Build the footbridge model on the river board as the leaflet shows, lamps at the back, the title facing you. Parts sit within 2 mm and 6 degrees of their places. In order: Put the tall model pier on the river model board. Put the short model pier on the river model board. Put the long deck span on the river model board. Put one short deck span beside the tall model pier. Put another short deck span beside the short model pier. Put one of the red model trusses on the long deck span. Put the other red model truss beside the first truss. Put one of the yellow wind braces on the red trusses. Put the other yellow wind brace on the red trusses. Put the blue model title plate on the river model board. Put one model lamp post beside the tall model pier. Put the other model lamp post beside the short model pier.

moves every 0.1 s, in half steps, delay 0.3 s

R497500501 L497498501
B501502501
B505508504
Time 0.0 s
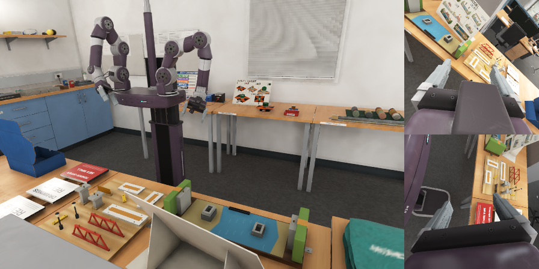C520 R367574595548575454484456412094e355468645 L485588546480542411407464505094e499494598

B510516508
B515524512
B520532517
R506500492 B524539520
B528545523
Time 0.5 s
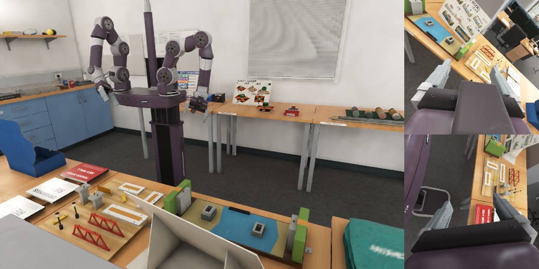C520 R370574591549574454485456412094e357468641 L489587544482541411407465503094e502494595

B530549525
B532554528
B534557529
B536559530
B536560531
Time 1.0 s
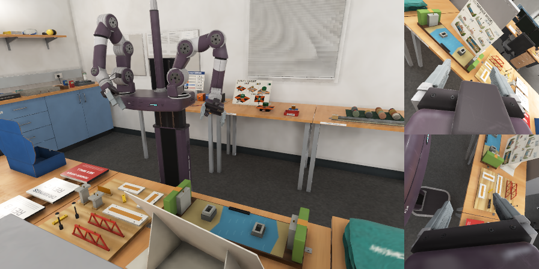C520 R390574563552575459492456410094e371468615 L513587527489542410407464495094e519494581

B536560531
B535557529
B533555528
B530551526
B528546524
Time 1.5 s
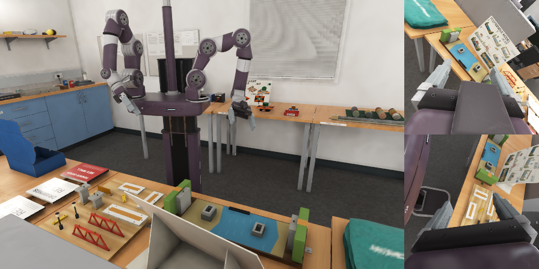C520 R421574530557575465503456410094e396468580 L547588508499542409408464484094e547494563

B525540521
B521533517
B516526513
B511518509
B506510505
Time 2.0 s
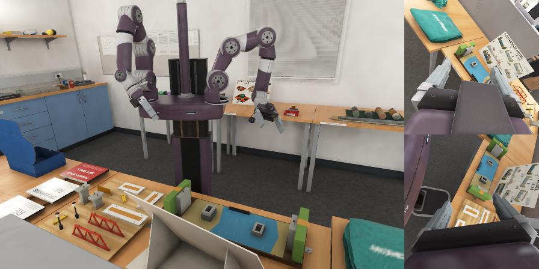C520 R446574509559575470510456411094e419468553 L573588497507542409410464477094e571494551

hold
hold
L498498503
hold
hold
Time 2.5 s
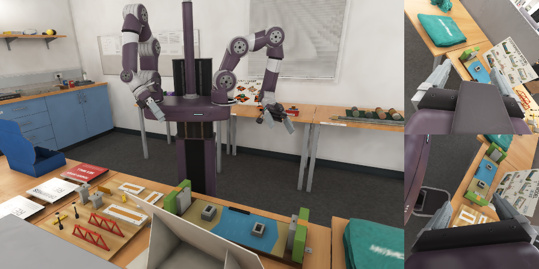C520 R455574502560575472513456411094e427468545 L583588494509542410410464474094e579494547

hold
hold
hold
hold
R496500499499498502500
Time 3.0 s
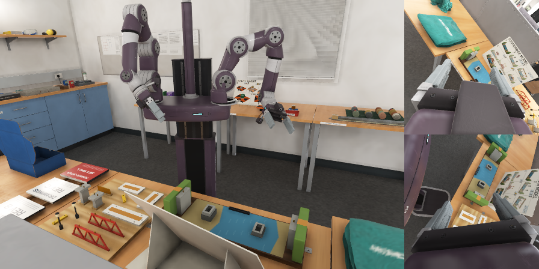C520 R455574502560575472513456411094e427468545 L583588494509542410410464474094e579494547

R488504499498494506500
R479512498497488512500
R466518497494480520500
R451522494491472528500
R435526490490464534500
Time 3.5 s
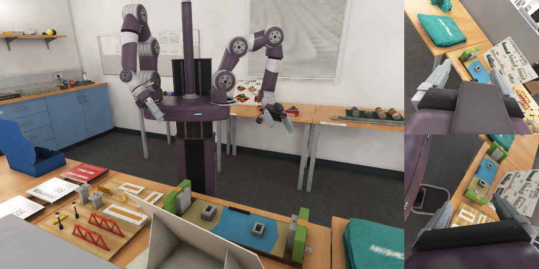C520 R454574502559576473517456412094e427468545 L583588494509542410410464474094e579494547

R419530485487458542500e486502474
R402532478484450549500e484502470
R383528470482442556500
R365524458481434562500
R349516446480428566500
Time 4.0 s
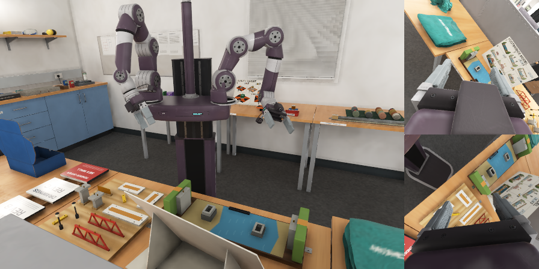C520 R437581499541589480556459429094e425468541 L583588494509542410410464474094e579494547

R339506432480422571500
R332492417481416576500
R329480403482410582500
R336466393482406584500
R344454387481402586500
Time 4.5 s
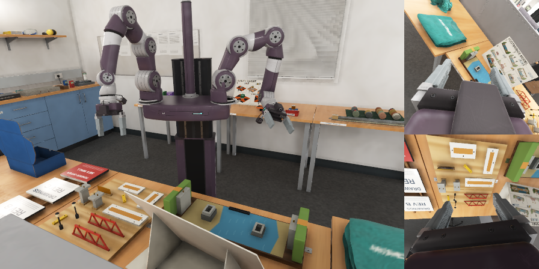C520 R399586485499597476599498489094e418471533 L583588494509542410410464474094e580494547

R356444388484400590500
R380436387484398593500
R412434394485398591500
R444440408485398588500
R471452424486398587500
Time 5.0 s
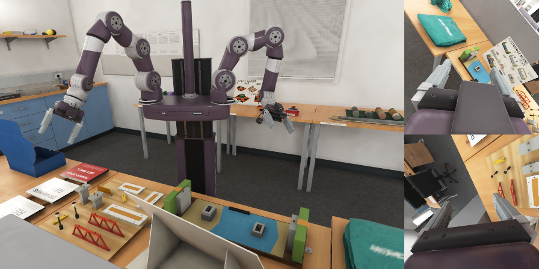C520 R359575455466575443546566559094e406477523 L583588494509542410410464474094e580494547

R495468446486400582500
R513486473485402577500
R526502500485404569500
R534518525487406563500
R536530548488410554500
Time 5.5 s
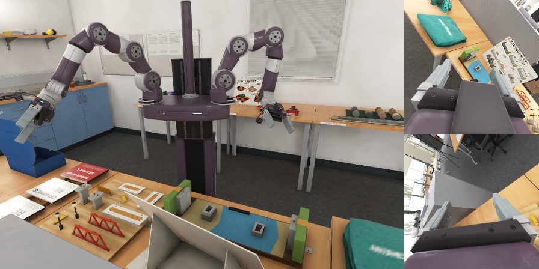C520 R349564435490546412434563540094e391486520 L583588494509542410410464474094e580494547

R533538565491416547500
R531544580492420538500
R524544590493426532500
R516544595496432524500
R512540594498440518500
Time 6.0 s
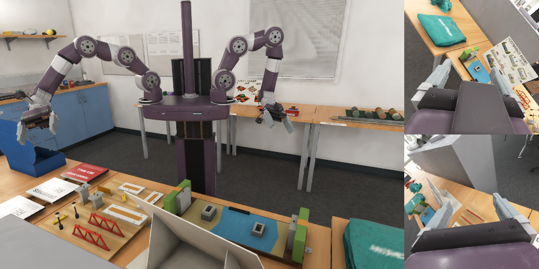C520 R357571445539545420408518465094e378498521 L582588494509542410410464474094e580494547

R508534589498448513500
R506526578501456510500
R502522569501464506500
R502516554502472504500
R501510539502482501500
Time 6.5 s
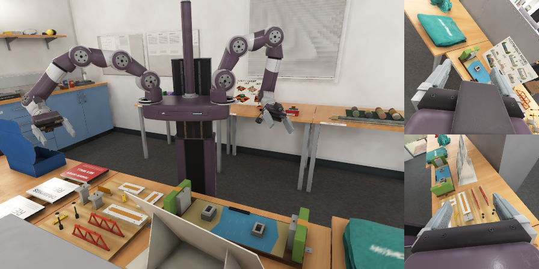C520 R361582469567553448439500421094e369507524 L582588494509542410410464474094e580494547

R500504522502490501500
hold
R502500501
hold
hold
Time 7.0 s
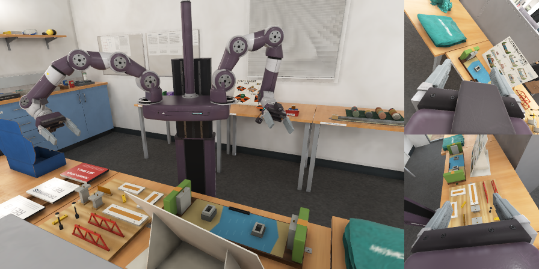C520 R361585480574555462454500411094e366511526 L582588494509542410410464474094e580494547

hold
hold
R502498501
R503498502
Re490488493
Re490490493
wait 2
R500502500 L502502501
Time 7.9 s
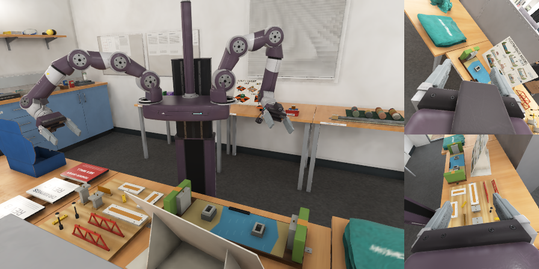C520 R361585480574556462454500411094e367511526 L582588494509542410410464474094e580494547

R500510500e498514499 L502510501e500512500
R502520501e500524500 L500522500e498522499
R502530501e500534500 L500532500e498532499
R500540500e498542499 L502540501e500542500
R500550500e497550498 L502550501e504550501
R502554501e497552498 L500554500e507556500
R502546501e498548499 L500548500e503548499
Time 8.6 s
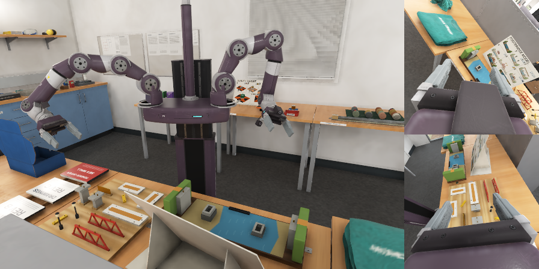C520 R361590480574556462455500411094e367515526 L582592494509542410410464474094e580499547

R502542501e500546500 L502544501e500544500
R502542501e500546500 L502542501e498544499
R502546501e498548499 L502546501e500546500
R500546500e498546499 L500546500e500546500
R500544500e498546499 L500544500e500546500
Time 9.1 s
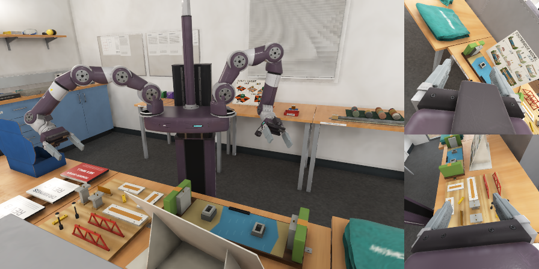C520 R361603480574556462455500411094e366528526 L582606494509542410410464474094e581512547

R502540501e498544499 L502542501e500542500
R502540501e500544500 L502542501e500542500
R502540501e500544500 L502540501e498542499
R500542500e498544499 L500542500e498544499
R500538500e498542499 L500540500e498540499
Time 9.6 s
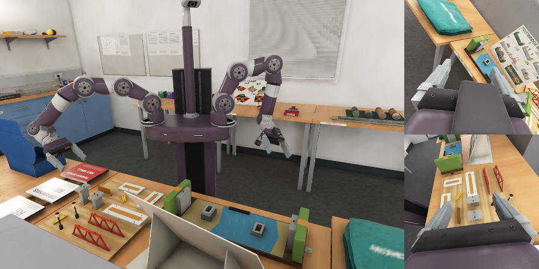C520 R361615480574556462455500411094e366541526 L582618494509542410410464474094e581525547

R502542501e498544499 L500542500e500542500
R502540501e498542499 L502542501e500542500
R500540500e498542499 L502542501e500542500
R500536500e500540500 L500536500e497538501
R502528501e502534501 L500526500e493528500
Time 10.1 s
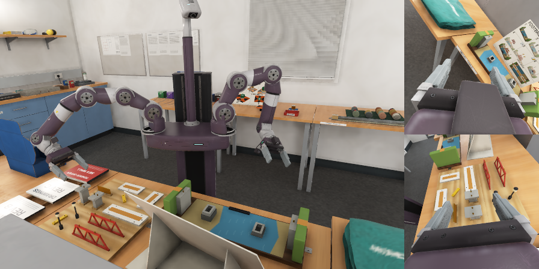C520 R361627480574556462455500411094e366552526 L582630494509542410410464474094e581536547

R502516501e502522501 L502516501e493516500
hold
hold
hold
L500502500
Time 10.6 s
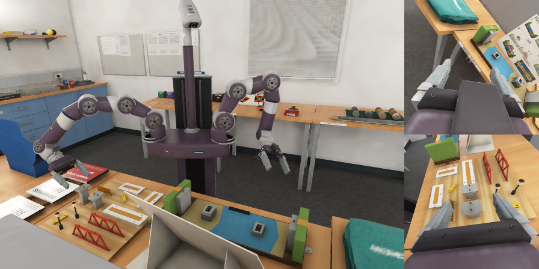C520 R361636480574555462455500411094e367561526 L583638494510542410410465474094e580545547

hold
R502502501500498500486
R508512503
R513526502499500502492
R513538502
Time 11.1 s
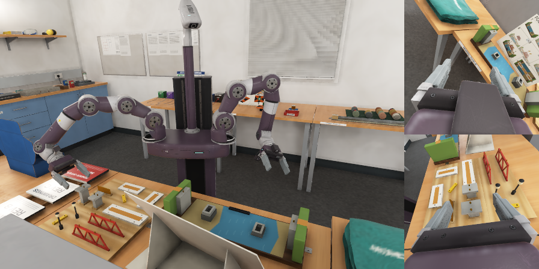C520 R361635480574556462454500411094e367561526 L583638494509542410410464474094e580545547

R511542502
R506536502
R502528501
hold
hold
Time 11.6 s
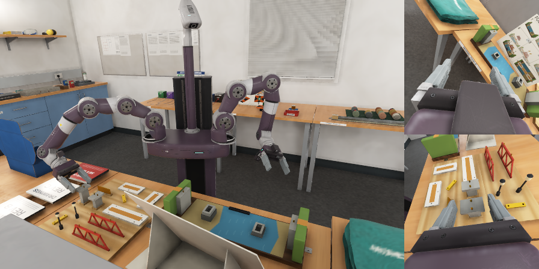C520 R364643480574556462455499411072e366565525 L583638494509542410410464474094e580545547

R500500500499500502492
R502500501
R502498501500500500500
hold
hold
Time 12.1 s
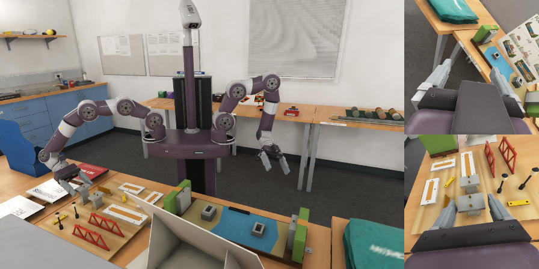C520 R364647480574556462455499411068e366567525 L583638494509542410410464474094e580545547

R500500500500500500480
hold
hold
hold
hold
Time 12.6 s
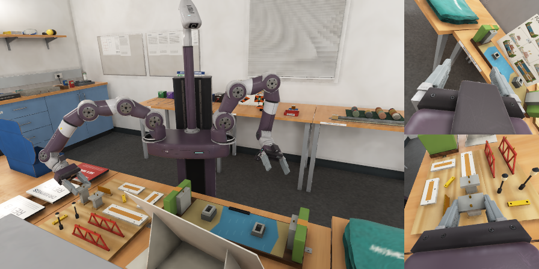C520 R364647480574556462455499411055e366567525 L583638494509542410410464474094e580545547

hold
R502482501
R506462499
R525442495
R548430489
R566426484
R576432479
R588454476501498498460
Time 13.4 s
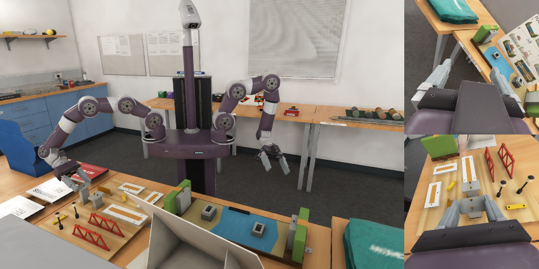C520 R366640480573556462455499411057e368561525 L582638494510542410410465474094e580545547

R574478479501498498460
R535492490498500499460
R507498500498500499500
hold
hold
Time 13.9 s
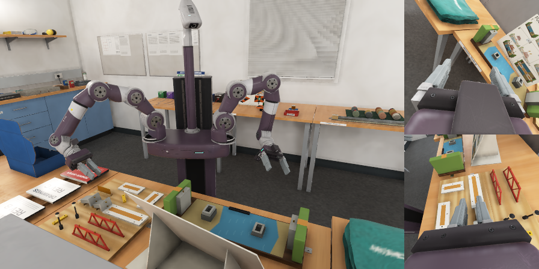C520 R386626474573557463455499411008e382544524 L583638494510542410410464474094e580545547

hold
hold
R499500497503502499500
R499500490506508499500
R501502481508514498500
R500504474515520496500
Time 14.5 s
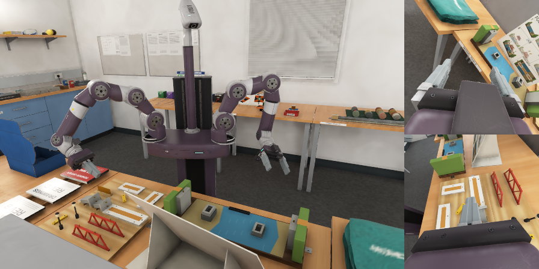C520 R387626474574556462455499411000e382544524 L583638494509542410410464474094e580545547

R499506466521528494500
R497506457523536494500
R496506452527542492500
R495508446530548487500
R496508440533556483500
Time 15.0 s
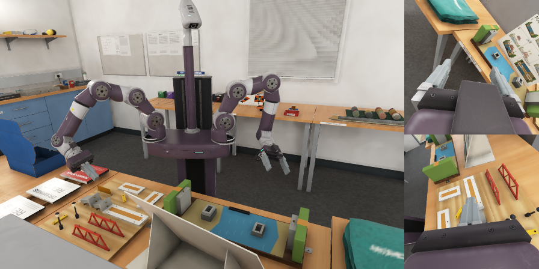C520 R387627468569558458442510419000e384544522 L583638494509542410410464474094e580545547

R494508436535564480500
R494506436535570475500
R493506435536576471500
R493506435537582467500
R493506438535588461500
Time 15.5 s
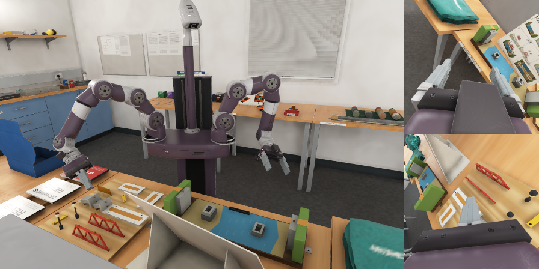C520 R385629453555564446417539461000e388543517 L583638494509542410410464474094e580545547

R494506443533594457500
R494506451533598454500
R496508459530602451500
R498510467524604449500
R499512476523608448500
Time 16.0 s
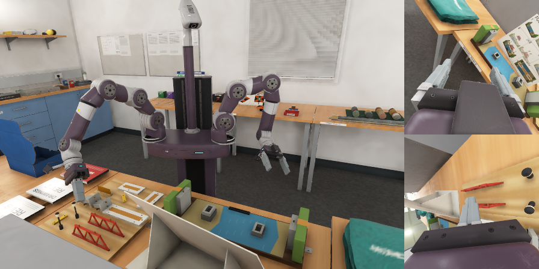C520 R384631436531569435436566540000e395541511 L583638494510542410410464474094e580545547

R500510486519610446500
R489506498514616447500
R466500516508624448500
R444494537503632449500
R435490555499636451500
